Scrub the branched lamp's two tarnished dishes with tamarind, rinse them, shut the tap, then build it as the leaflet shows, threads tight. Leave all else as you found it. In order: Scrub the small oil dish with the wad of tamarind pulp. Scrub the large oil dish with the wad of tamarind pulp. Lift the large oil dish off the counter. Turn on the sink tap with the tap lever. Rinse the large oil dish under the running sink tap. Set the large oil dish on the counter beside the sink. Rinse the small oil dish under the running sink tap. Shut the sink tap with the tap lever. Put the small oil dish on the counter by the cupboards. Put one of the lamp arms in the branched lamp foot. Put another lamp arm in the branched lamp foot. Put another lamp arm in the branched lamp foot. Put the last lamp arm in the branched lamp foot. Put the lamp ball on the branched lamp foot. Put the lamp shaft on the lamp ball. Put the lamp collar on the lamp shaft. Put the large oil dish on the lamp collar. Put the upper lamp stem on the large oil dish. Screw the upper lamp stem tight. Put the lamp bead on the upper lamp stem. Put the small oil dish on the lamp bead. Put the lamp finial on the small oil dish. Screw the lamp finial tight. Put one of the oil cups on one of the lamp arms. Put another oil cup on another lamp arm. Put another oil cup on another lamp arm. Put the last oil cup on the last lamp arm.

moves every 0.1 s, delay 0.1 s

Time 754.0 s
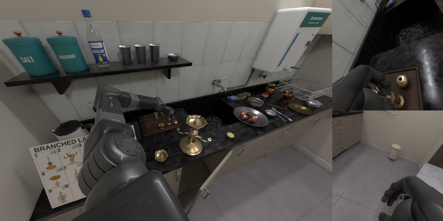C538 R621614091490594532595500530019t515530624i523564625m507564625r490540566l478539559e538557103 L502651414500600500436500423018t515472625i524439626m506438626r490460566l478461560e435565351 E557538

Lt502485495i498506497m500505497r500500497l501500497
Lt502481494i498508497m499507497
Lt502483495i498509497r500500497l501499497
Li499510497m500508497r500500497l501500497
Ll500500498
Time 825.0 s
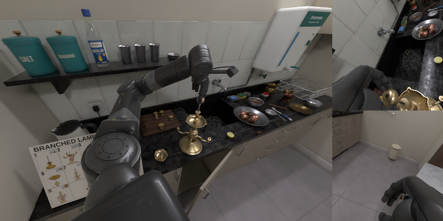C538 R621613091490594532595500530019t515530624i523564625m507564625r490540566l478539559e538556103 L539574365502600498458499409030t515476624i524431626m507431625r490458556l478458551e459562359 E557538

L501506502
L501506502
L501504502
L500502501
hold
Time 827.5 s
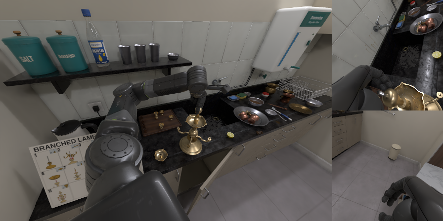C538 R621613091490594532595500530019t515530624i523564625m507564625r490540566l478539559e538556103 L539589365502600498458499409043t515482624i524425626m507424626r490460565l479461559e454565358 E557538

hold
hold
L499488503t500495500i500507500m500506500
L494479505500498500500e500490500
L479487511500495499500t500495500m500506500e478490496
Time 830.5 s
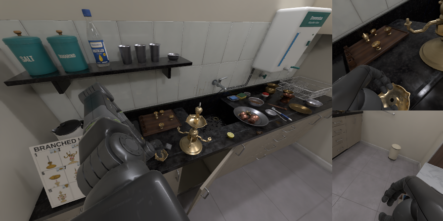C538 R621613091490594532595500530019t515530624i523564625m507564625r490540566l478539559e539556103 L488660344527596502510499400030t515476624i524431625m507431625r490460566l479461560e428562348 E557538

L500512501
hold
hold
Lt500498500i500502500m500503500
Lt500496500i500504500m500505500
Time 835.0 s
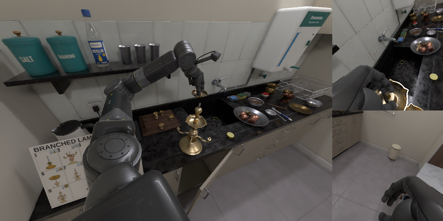C538 R621613091490594532595500530019t515530624i523564625m507564625r490540566l478539559e538556103 L539570376525596489459500409015t515468624i524439625m506436625r490458556l478459551e447560356 E557538

hold
L501501493
L501503484500500501500
L501504477
L500504476501500502500
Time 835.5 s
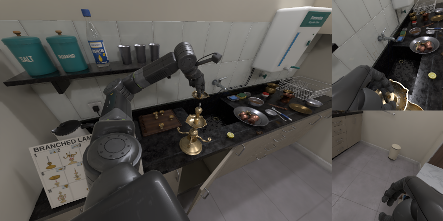C538 R621613091490594532595500530019t515530624i523564625m507564625r490540566l478539559e538556103 L539571371524596489459500409015t515468624i524439625m506436625r490458556l478459551e446560356 E557538

L500506481
L500508489
L500507497
hold
hold
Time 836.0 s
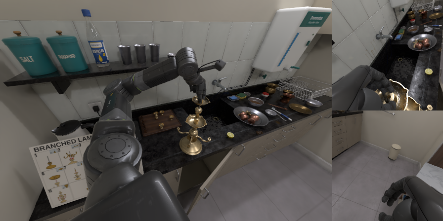C538 R621613091490594532595500530019t515530624i523564625m507564625r490540566l478539559e538556103 L539574365523597490459500409015t515468624i524439625m506436625r490458556l478459551e446561356 E557538

hold
L501500501
L501502501
L501504501
L500505502
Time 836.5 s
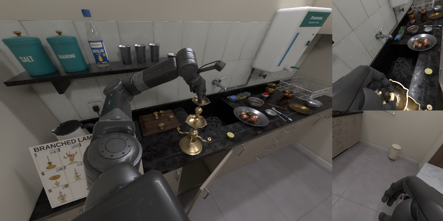C538 R621613091490594532595500530019t515530624i523564625m507564625r490540566l478539559e538556103 L539574365523597490459500409015t515468624i524439625m506436625r490458556l478459551e446561356 E557538

L500505502
L500505501
L501504501
Lt502478492m499513495r500499500
hold
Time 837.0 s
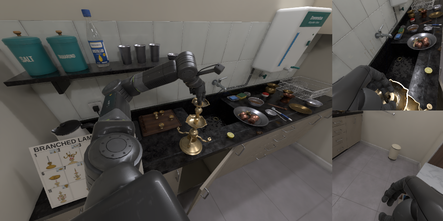C538 R621613091490594532595500530019t515530624i523564625m507564625r490540566l478539559e538556103 L539577365523597490459500409015t515468624i524439625m506436625r490458556l478459551e445561356 E557538

hold
hold
hold
L500499501
hold
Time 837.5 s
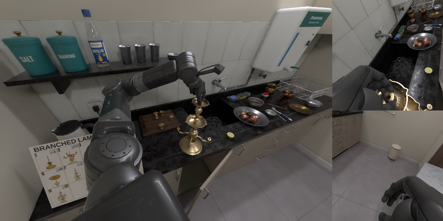C538 R621613091490594532595500530019t515530624i523564625m507564625r490540566l478539559e538556103 L539576365523597490459500409015t515468624i524439625m505437625r490457556l478459551e445561356 E557538

hold
L500505501
L500512501
L499516502
L499514502t501484495i499507498m501510496
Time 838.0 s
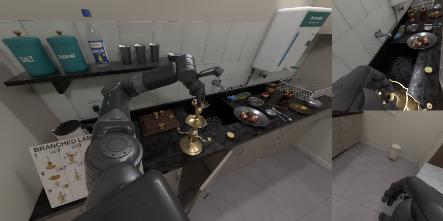C538 R621613091490594532595500530019t515530624i523564625m507564625r490540566l478539559e538556103 L539580365523597490459500409015t515468623i524439625m505437625r490457556l478459551e443561355 E557538

L500508502500500499500t500494499i500502500m500504499
L500503501t500501500i500499500m500499500
Lt500501500
Lt500501500i500498500m500498500
Lt500502500i500498500m500498500
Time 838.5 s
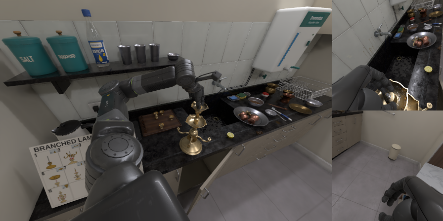C538 R621613091490594532595500530019t515530624i523564625m507564625r490540566l478539559e538556103 L539582365524597490459501409019t515470624i524437625m505434626r490457556l478459551e442561355 E557538

Lt500504500i500496500m499496500
hold
Lt500502500m499496500
hold
hold
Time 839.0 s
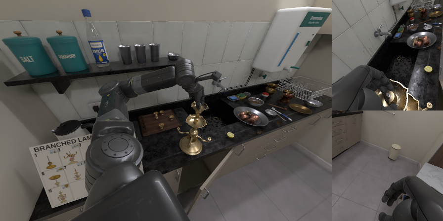C538 R621613091490594532595500530019t515530624i523564625m507564625r490540566l478539559e538556103 L539582365524597490459501409027t515474624i524433625m504430625r490457556l478459551e442561355 E557538

Lm500499500
hold
hold
hold
Lm501500500
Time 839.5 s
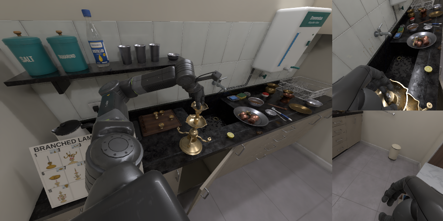C538 R621613091490594532595500530019t515530624i523564625m507564625r490540566l478539559e538556103 L539582365524597490459501409027t515474624i524433625m504430625r490457556l478459551e442561355 E557538

hold
L500498502
L499487503
L495479505499498501500t500502500i500498500m500498500r500501502l500501502
L480483510499492502500t500503500i500497500m501499500r500503504l500501503
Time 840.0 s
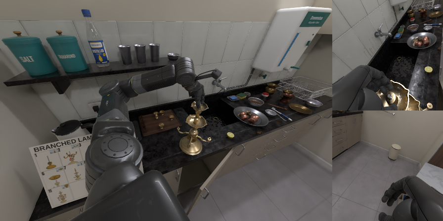C538 R621613091490594532595500530019t515530624i523564625m507564625r490540566l478539559e538556103 L538578366524597490460500409028t515474624i524433625m505430625r490457557l478459551e443561355 E557538

L464496515499486503500r500502506l501503504
L452507519498482504500i500498500r500501503l501501505
L449513521498481504500r500500502
L450515523498481504500r500500502l500500503
L451517524498481504500
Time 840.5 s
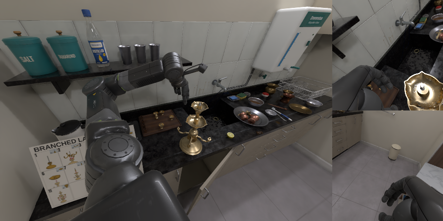C538 R621613091490594532595500530019t515530624i523564625m507564625r490540566l478539559e538556103 L517580374521598494486496401032t515477624i524430625m506429625r490460562l478461557e428555347 E557538

L452519523497481503500r500500502l500500502e469485476
L453521524497481503500r500500502
L454523524497481503500r500500502
L456525525497480503500r500500502
L458528525497480503500
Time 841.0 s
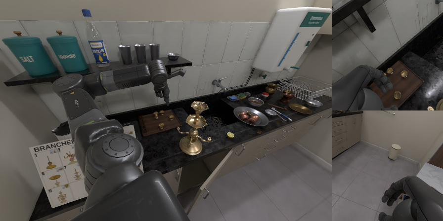C538 R621613091490594532595500530019t515530624i523564625m507564625r490540566l478539559e539556103 L493591385518598495519491402032t515477624i524429625m506429625r490460565l478461559e415548337 E557538

L460530527496480503500
L463533527496481503500
L466534528496481502500
L471535529497481502500
L476536530497481502500
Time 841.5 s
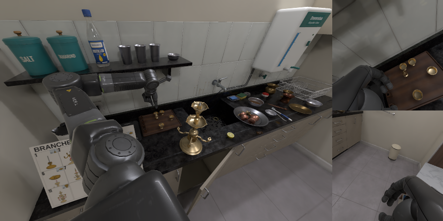C538 R621613091490594532595500530019t515530624i523564625m507564625r490540566l478539559e539556103 L475607397516598494550486414032t515477624i524429625m506429625r490460566l478461559e415546336 E557538

L483537531496481502500
L488538532496480501500
L494539533496480501500
L499539534497481501500
L506539534497481501500
